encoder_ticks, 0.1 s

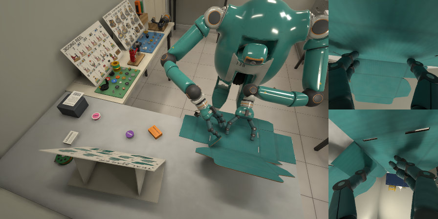R joints 39 47 -38 103 76 -51 -130, 478 -81 843, 27 69 -67, -96 24 -14, 59, tips 0 -38 146, 12 38 146, -12 38 146. L joints 43 24 -66 111 -9 -90 -7, 452 25 801, 76 0 -65, -5 100 -6, 109, tips 0 64 146, 12 -62 147, -12 -63 147. Torso joints 480. Base. Camera 1007 -166 1580, -60 -23 -77, -32 95 -4
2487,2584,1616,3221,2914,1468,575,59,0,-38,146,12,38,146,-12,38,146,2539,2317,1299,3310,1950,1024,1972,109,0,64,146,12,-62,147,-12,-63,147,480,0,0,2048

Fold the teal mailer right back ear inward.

2487,2587,1618,3223,2917,1466,575,59,0,-38,146,12,38,146,-12,38,146,2543,2314,1294,3298,1953,1014,1964,95,0,63,146,12,-53,148,-12,-62,147,479,0,0,2048
